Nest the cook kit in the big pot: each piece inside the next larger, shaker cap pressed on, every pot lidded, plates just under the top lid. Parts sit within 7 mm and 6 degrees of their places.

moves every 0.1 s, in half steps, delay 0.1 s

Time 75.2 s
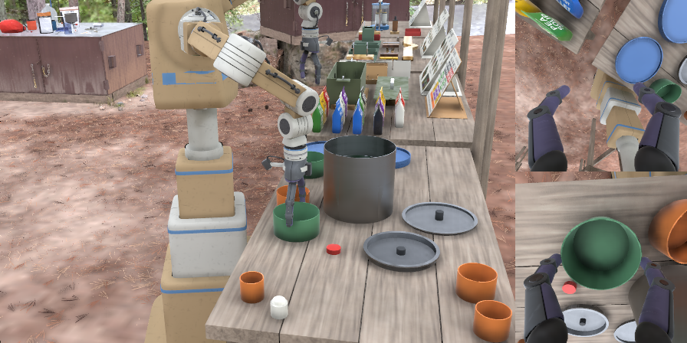C520 R522661605500600500531500595119t500432646i500568647e489556578 L547614789500600500539500408098t500558646i500443647e510524824

R498492501t500529504i500455503
R498486501
R499466502t500531501i500456500
R499444502
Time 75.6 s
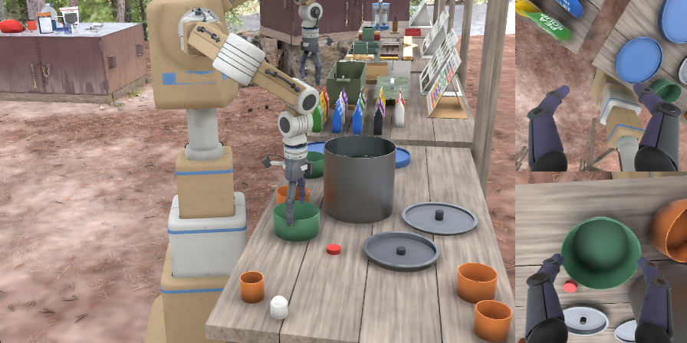C520 R522658605500600500531500595114t500434648i500565648e488555578 L547614789499600500539500408098t500558646i500443647e510524824

R498420501
R499402502t500529502i500455500
R502392506
R506394509e501468502
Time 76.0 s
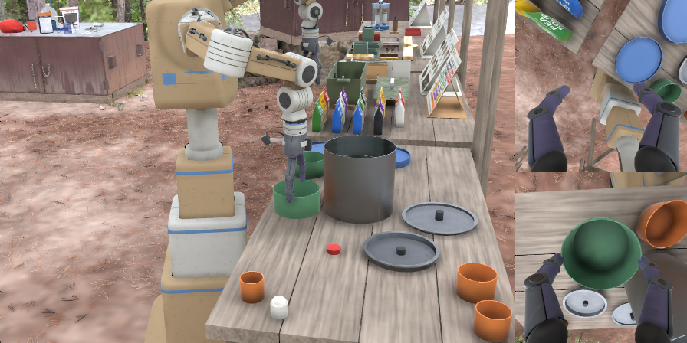C520 R522639605501600500531499595114t500435647i500566648e482551576 L547614789500600500539500408098t500558646i500443647e510524824

R512404513e515454508
R517412516e522436513
R521412517e524426518
R527410522e528422526
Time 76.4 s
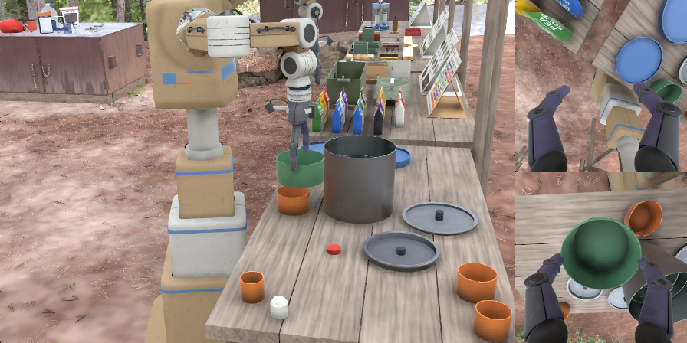C520 R525622607500600500531500595114t500435647i500566648e484543577 L547614789499600500539500408098t500558646i500443647e510524824

R542420532e543424536
R558442546e564432551
R571466555
R578484560500498500500
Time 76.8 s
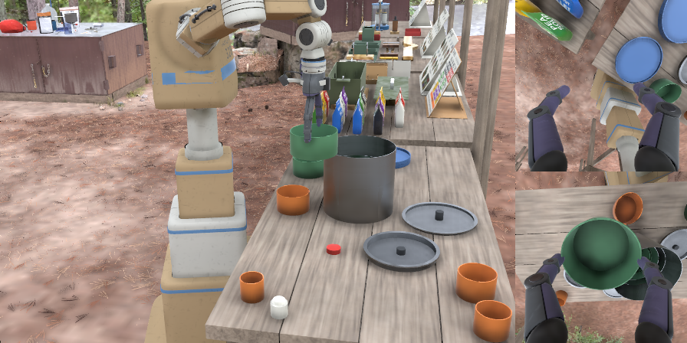C520 R536608615500600500531500595114t500435647i500566648e492527584 L547614789500600500539500408098t500558646i500443647e510524824

R583494563
R584496564
R578496560
R576494558
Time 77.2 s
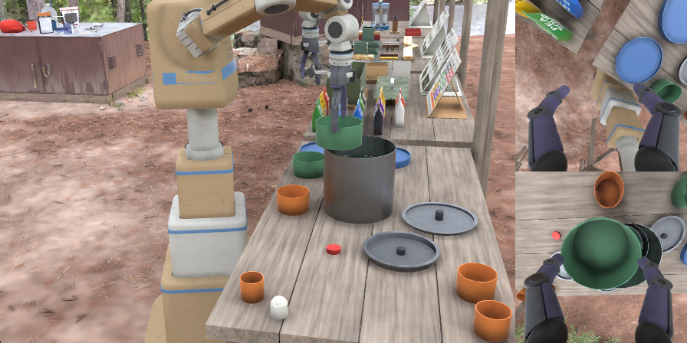C520 R554607628499600500531501595114t500435647i500566648e509522599 L547614789500600500539500408098t500558646i500443647e510524824

R565496551
R548496539
R529496523
Re510496520
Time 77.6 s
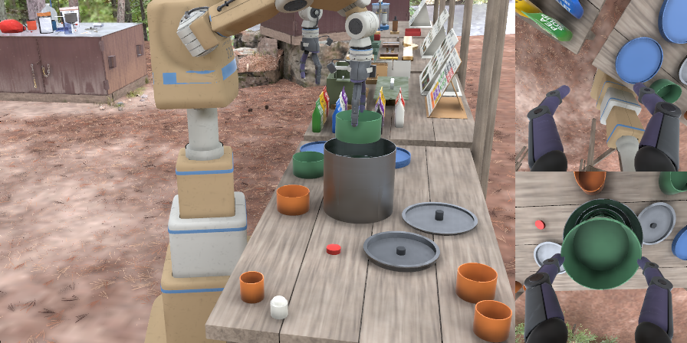C520 R567606638499600500531500595114t500435647i500566648e520522613 L547614790500600500539500408098t500558646i500443647e510524824

hold
hold
hold
hold
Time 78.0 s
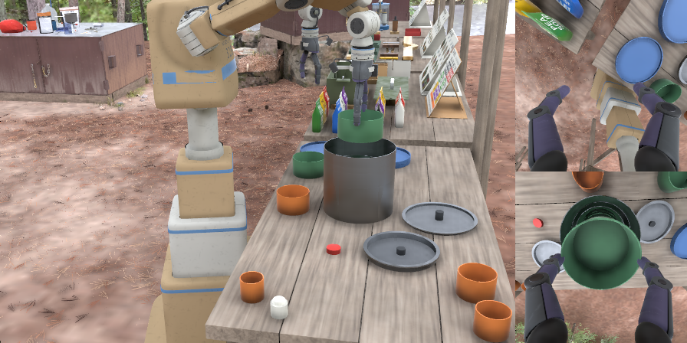C520 R568606638500600500531500595114t500435647i500566648e520521615 L547614789500600500539500408098t500558646i500443647e510524824

hold
R495498497
hold
hold
hold
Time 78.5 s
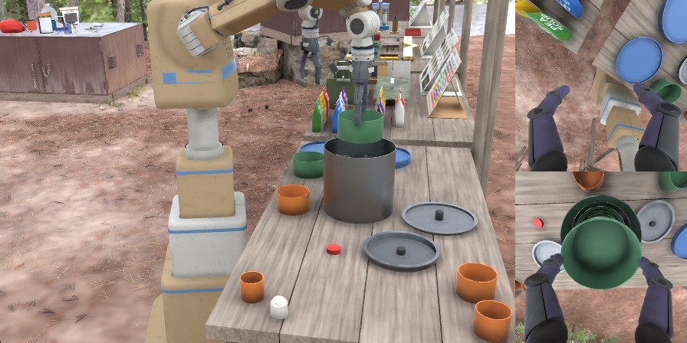C520 R568607638500600500531500595114t500435647i500566648e520521615 L547614789500600500539500408098t500558646i500443647e510524824

R498520501
R496548499
R496574499
R498588499
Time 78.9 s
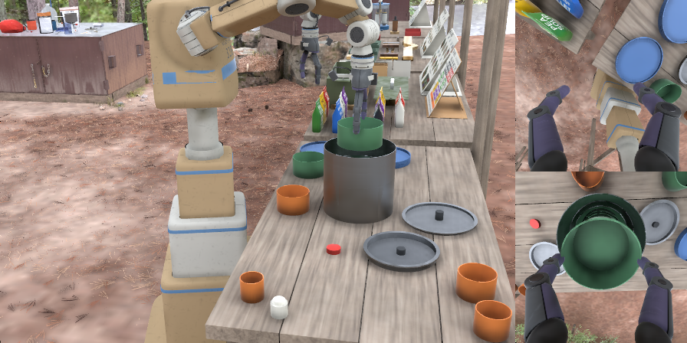C520 R568614638500600500531500595114t500435647i500566648e521524614 L547614790500600500539500408098t500558646i500443647e510524824

R498594499e520568497
R496590501
R496572501
R498552501e509544502
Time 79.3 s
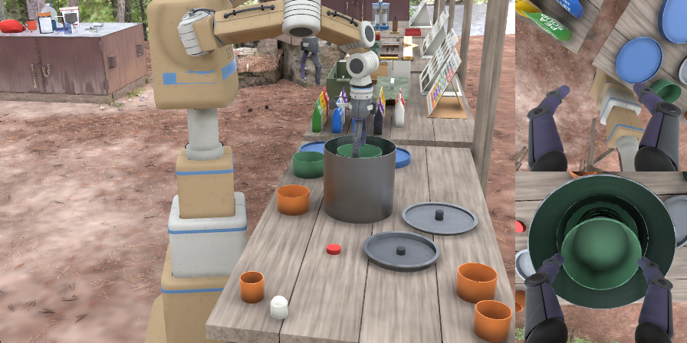C520 R568634638499600500531500595114t500435647i500566648e525537613 L547614789500600500539500408098t500558646i500443647e510524824

R496538501e506536500
R498530501e507530502
R498528501e507526511
R498526501e507520511
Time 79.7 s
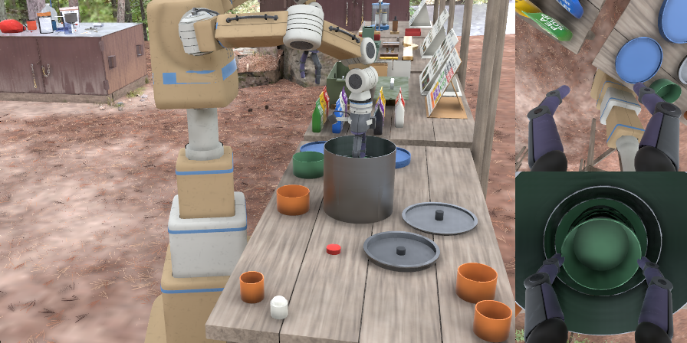C520 R568643638500600500531500595114t500435647i500566648e527546614 L547614789500600500539500408098t500558646i500443647e510524824

R496524499
R496522501
R496524501
R498522501
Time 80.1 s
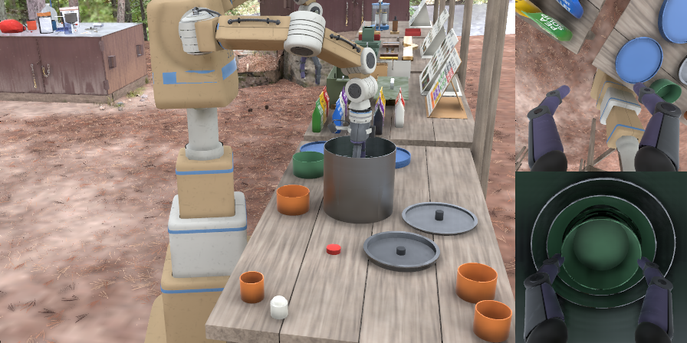C520 R568649638500600500531500595114t500435647i500566648e527549615 L547614789500600500539500408098t500558646i500443647e510524824

R498520501
R498516501
R496508499
hold
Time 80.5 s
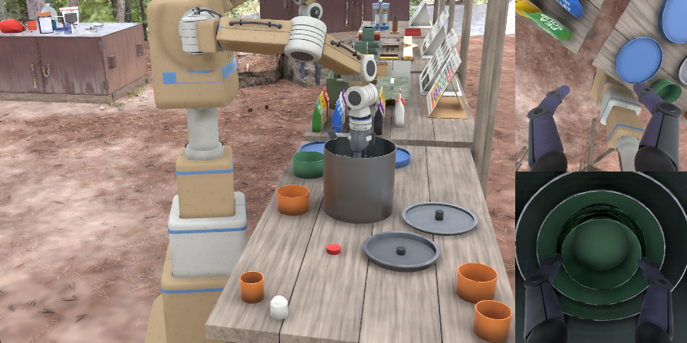C520 R568653638500600500530500595114t500435647i500566648e528552616 L547614789500600500539500408098t500558646i500443647e510524824

hold
R498496501
Rt500522502i500466502
Rt500507501i500489502
R498498501500502500500t500499500i500501500
R496496501t500497500i500503500
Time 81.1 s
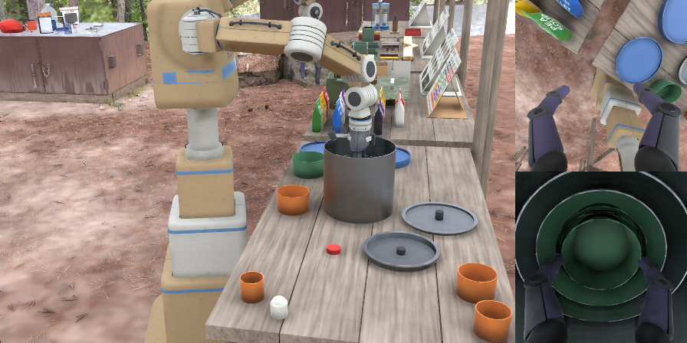C520 R568653638500600500531500595116t500434647i500566648e528553616 L547614789500600500539500408098t500558646i500443647e510524824

R496492501i500503501
R498484499
R498472499t500497500
R496454501i500500499
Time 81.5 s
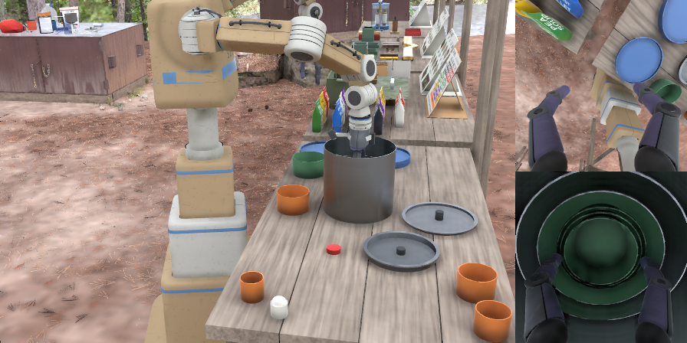C520 R568652638500600500531500595122t500431647i500570648e528552615 L547614789500600500539500408098t500558646i500443647e510524824

R496438501t500503499i500499498
R496414499500498500500
R496398501500496500500i500498499e491438498
R492398510500492500500t500502501i500495501e491436505
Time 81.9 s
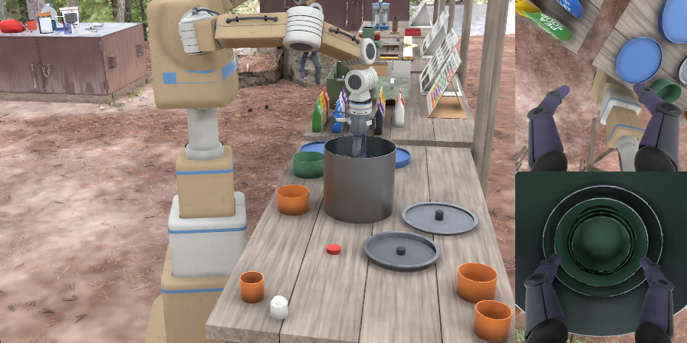C520 R568636638501600500530500595119t500433646i500569647e525540612 L547614789499600500539500408098t500558646i500443647e510524824

R488410524501490502500t500508502i500486503
R478436549499490502500t500502501i500496501
R470462574498490501500t500498499i500503499
R463482593500490500500
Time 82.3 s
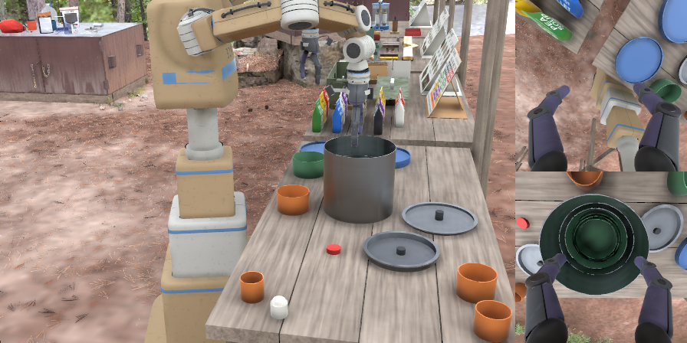C520 R565620645500600500524500597106t500437647i500560649e524532615 L547614789500600500539500408098t500558646i500443647e510524824

R457492603501490502500t500497499e519486555
R455496603501490502500e518480568
R456498605500490500500e519490570
R455506603502490499500e519504571
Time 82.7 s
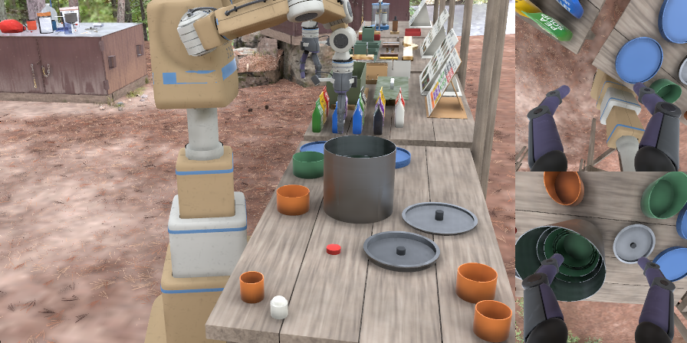C520 R558619664500600499517501598116t500433646i500566647e527529624 L547614790499600500539500408098t500558646i500443647e510524824

R457516601502488501500e518512576
R461536593502488501500e518528576
R465554586502490499500e517540578
R466568580502490499500
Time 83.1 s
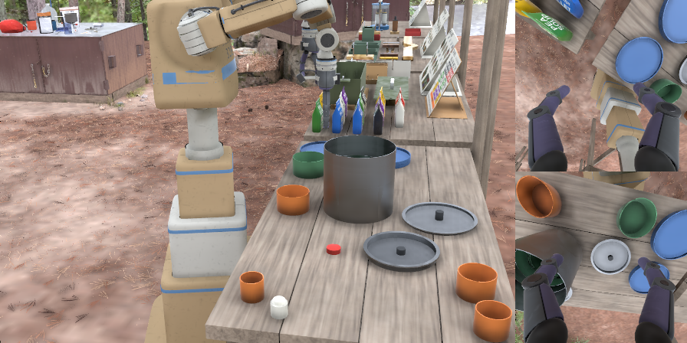C520 R548625688500600499508501600116t500433646i500566647e532533644 L547614790500600500539500408098t500558646i500443647e510524824

R468576573500488500500
R471574568502490499500
R473568561502490499500
R476556550502492499500
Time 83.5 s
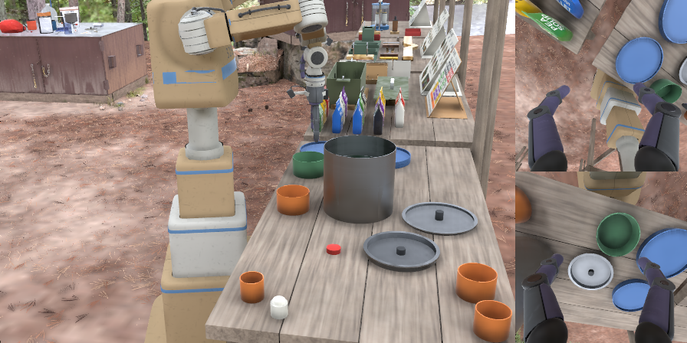C520 R543639702500600499502501600116t500433646i500566647e533542657 L547614790500600500539500408098t500558646i500443647e510524824

R484538533501494498500
R490518517
R495504505
hold
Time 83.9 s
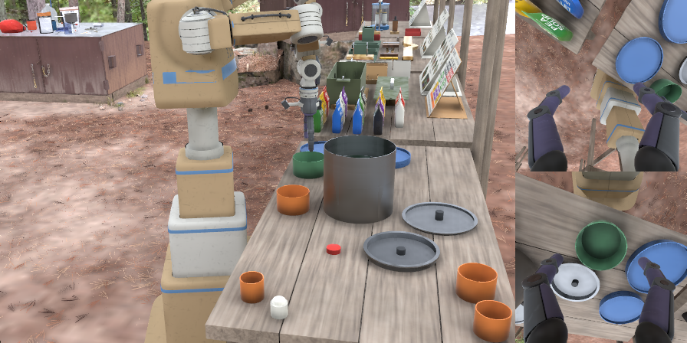C520 R539648711500600500497500600116t500433646i500566647e531550666 L547614790500600500539500408098t500558646i500443647e510524824

hold
hold
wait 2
R498498494
hold
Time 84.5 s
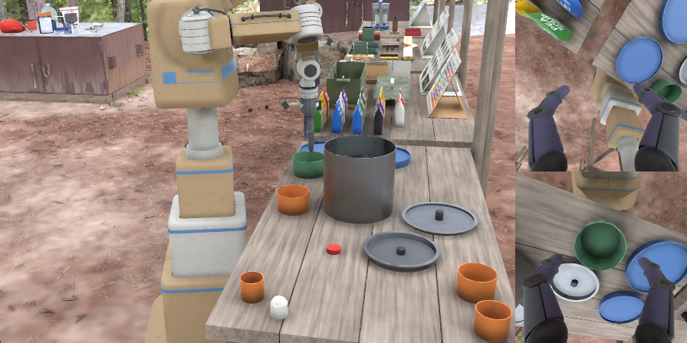C520 R539649711500600500497500600116t500433646i500566647e531550666 L547614790500600500539500408098t500558646i500443647e510524824

hold
hold
R498516499
R499536498
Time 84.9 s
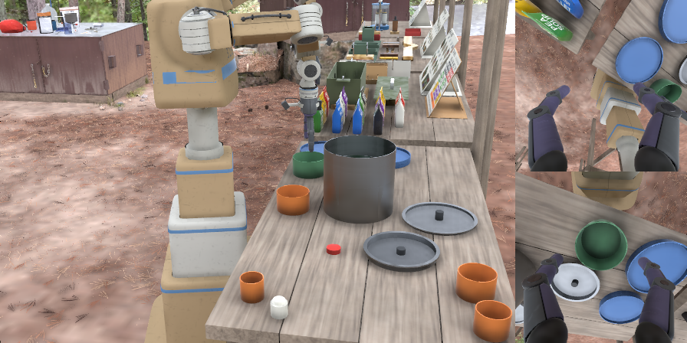C520 R539650711500600500497500600116t500433646i500566647e531551665 L547614790500600500539500408098t500558646i500443647e510524824

R501544498
R499542498500500500500t500506500i500495500
R498536499i500490500
R498526499i500496500
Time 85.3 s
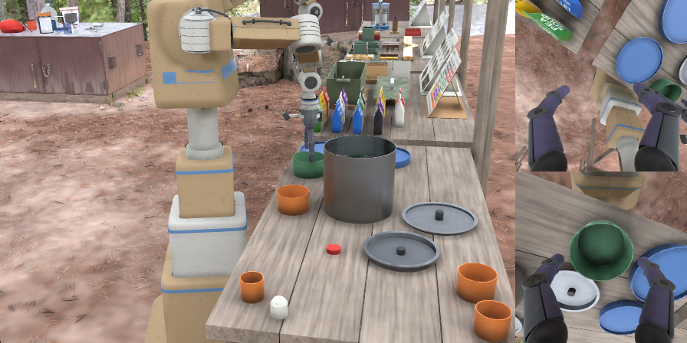C520 R540659711500600500497500600110t500436646i500564647e531557667 L547614790500600500539500408098t500558646i500443647e510524824

Rt500502500i500496500
R497502497500502500500t500502501i500493501
Rt500514502i500475501
R498498499500500500500t500525502i500460498
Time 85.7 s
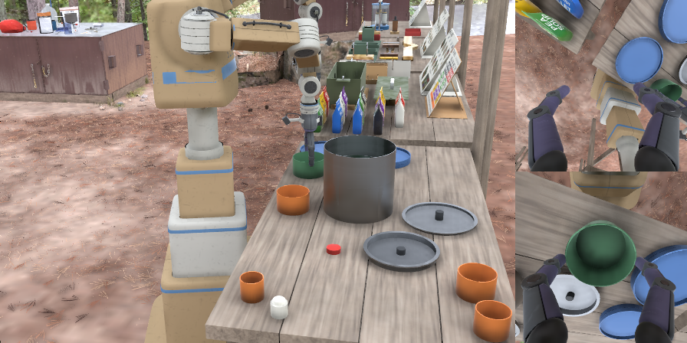C520 R540661711500600499498501600103t500438646i500558647e530560668 L547614790500600500539500408098t500558646i500443647e510524824

R498494499t500529501i500457497
R497486497t500532499i500456495
R497466497t500531499i500458495
R499446496t500528500i500460496
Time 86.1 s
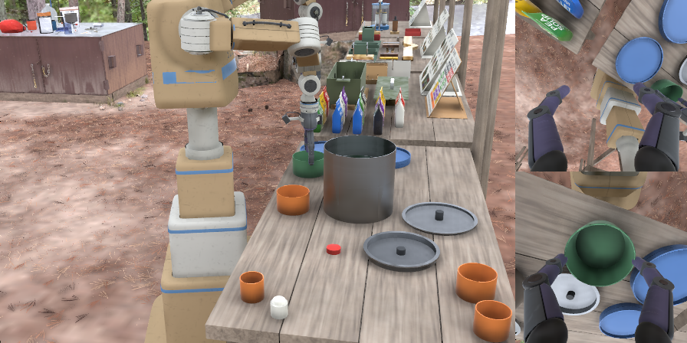C520 R540660711500600499497501600100t500440647i500557647e530559668 L547614790500600500539500408098t500558646i500443647e510524824

R503422489t500525500i500463497
R507406479t500522500i500467498
R511404464t500520501i500470499
R516410450t500518501i500473499e504432445
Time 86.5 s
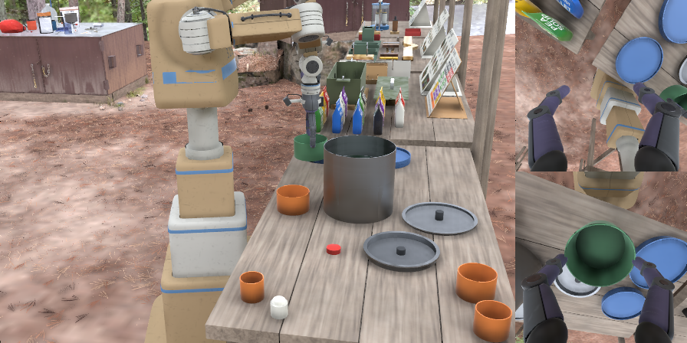C520 R541641707500600500497500600101t500439646i500557647e532545660 L547614790500600500539500408098t500558646i500443647e510524824

R521412438t500517501i500475500
R524414434t500516501i500477500
R524416434t500515501i500478500
R522420436t500514501e484446442
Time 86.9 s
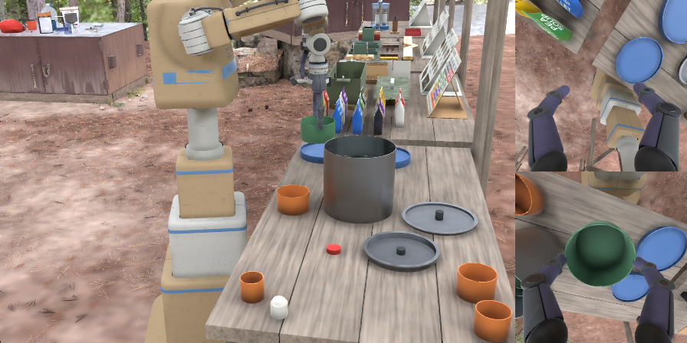C520 R547623694500600500497500600101t500439646i500558647e531532646 L547614790500600500539500408098t500558646i500443647e510524824

R525424431e476436449
R527432424i500478501e474444449
R529452416i500479501e477466446
R533470408500500500500e483484445
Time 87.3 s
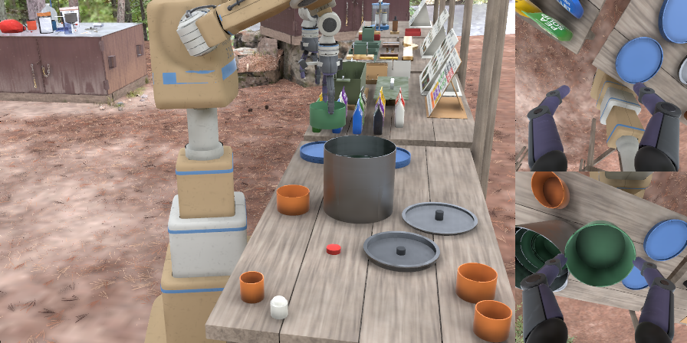C520 R553609678500600500497500600102t500439646i500558647e526521633 L547614790500600500539500408098t500558646i500443647e510524824

R533484408e486496450
R531494415e489502459
R525496431
R516496452
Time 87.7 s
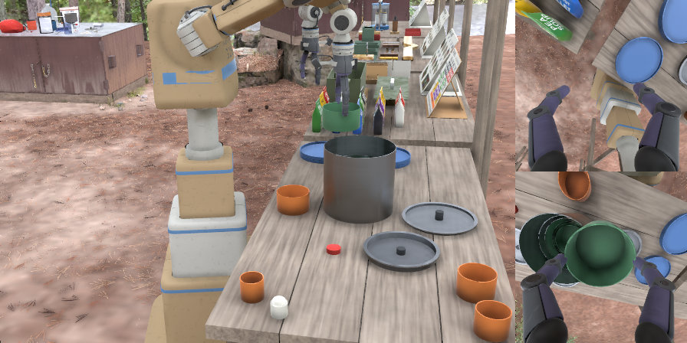C520 R559607662500600501497499600102t500439646i500558647e524520624 L547614789500600500539500408098t500558646i500443647e510524824

R508496475
hold
R498498499
hold
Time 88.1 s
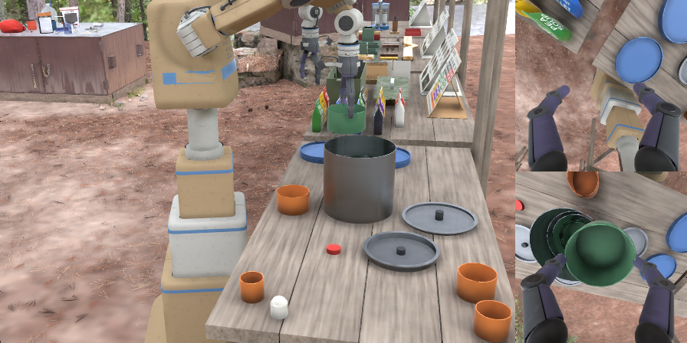C520 R561607657500600500497500600102t500439646i500558647e523520621 L547614790500600500539500408098t500558646i500443647e510524824

hold
hold
R496498501
R497498503
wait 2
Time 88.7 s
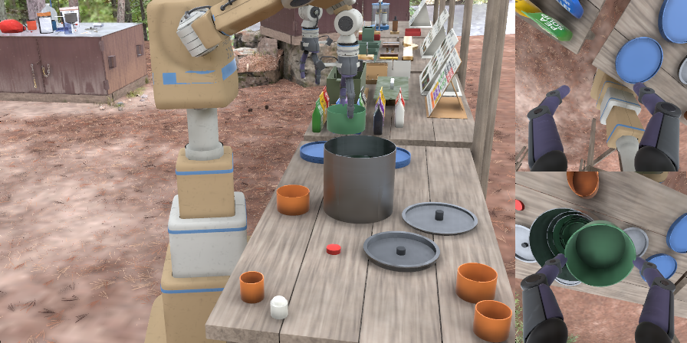C520 R561607657500600500497500600102t500439646i500558647e523520622 L547614790500600500539500408098t500558646i500443647e510524824

hold
B499498502
B497494507
B494487514
B491480521
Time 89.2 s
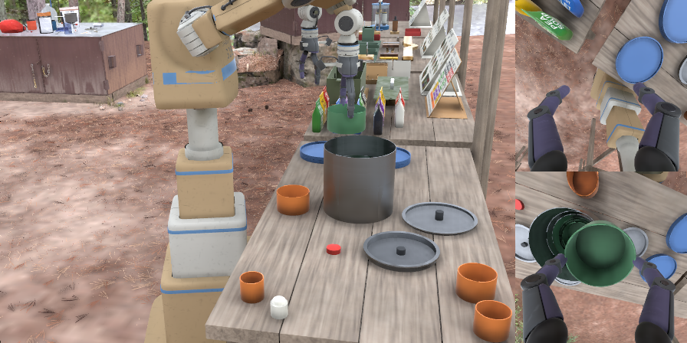C520 R562607657500600500496500600102t500439646i500558647e523520621 L546614790499600500539500408098t500558646i500443647e509524824

B487472528
B485466535
B483460541
B481455546
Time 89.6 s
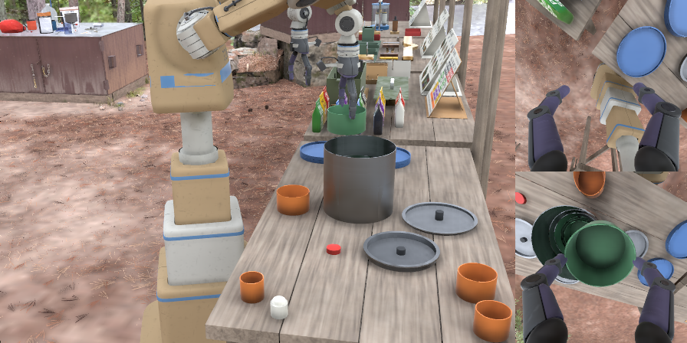C520 R561607655500600500488500599102t500439646i500558647e526520615 L535614785500600500547500412098t500558646i500443647e496524816

B479452550
B477447555
B477445556
B476442559
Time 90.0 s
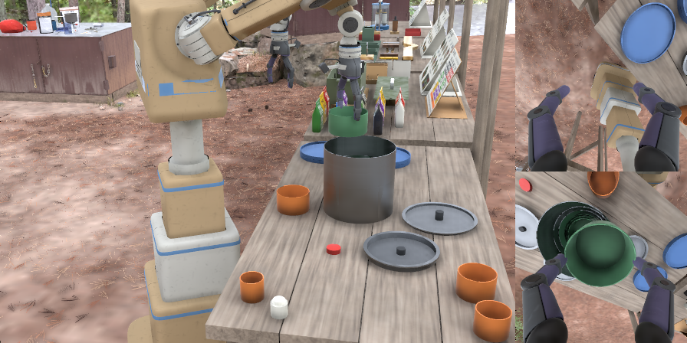C520 R562607650500600500472500596102t500439646i500558647e535520604 L514614774500600499561500421098t500558646i500443647e466524795

R498498494 B476443558
B475441560
B476443559
B477445557
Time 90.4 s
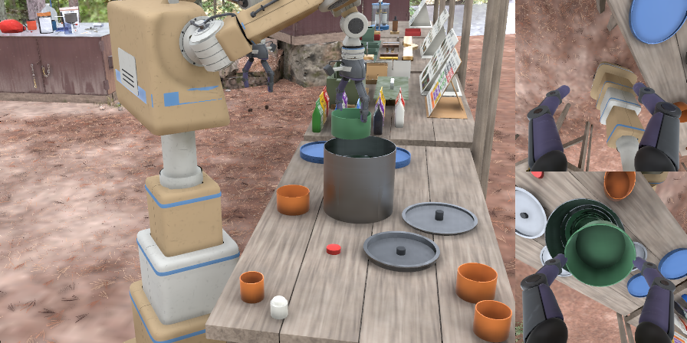C520 R563607645500600500457500590102t500439646i500558647e542520597 L497614760500600500572500431098t500558646i500443647e449524777

B479450551
B480454547
B482458544
B484463539
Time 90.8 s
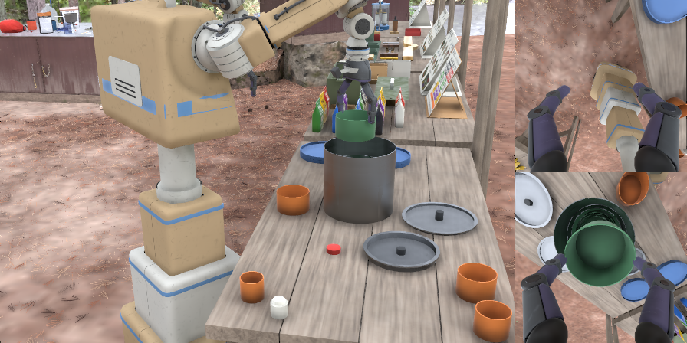C520 R566607640500600500442500582102t500439646i500558647e554520589 L480614742500600500583500445098t500558646i500443647e429524748

B486469532
B489476525
B492483518
B496490510
